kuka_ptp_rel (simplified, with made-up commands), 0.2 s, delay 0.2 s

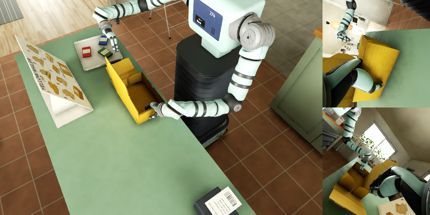R joints 20 52 -3 93 141 -89 -41, 448 -266 980, 10 50 -86, 19 84 51, 0, tips 13 34 105, 18 43 106, 3 42 105. L joints 22 18 -13 96 82 -85 -57, 486 106 845, 44 -13 -89, 9 99 -9, 6, tips 12 -32 103, 18 -50 104, 4 -51 105. Torso joints 286. Base. Camera 763 625 1775, -31 -47 -83, -82 57 -1

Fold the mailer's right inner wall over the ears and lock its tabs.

R: PTP_REL {A1 -0.41, A2 -1.10, A3 0.70, A4 -3.65, A5 2.14, A6 -1.88, A7 -2.72}
R: SET_thumb({thumb_x -0.4, thumb_y -1.8, thumb_z 1.1})
R: SET_index({index_x 0.0, index_y 1.5, index_z 0.3})
R: SET_middle({middle_x -0.4, middle_y 0.9, middle_z 0.4})
L: GRIP(0.4)
